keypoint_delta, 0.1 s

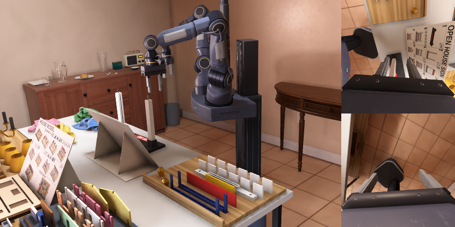R -49 440 2384, 0 100 0, 40 0 92, 110. L -100 366 1613, 0 100 0, -90 0 -43, 46. Base. Camera 737, -2 29 96, 100 7 0

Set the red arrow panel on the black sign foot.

R504499501499500500499501500 L504498501499500501499501500 B516503519
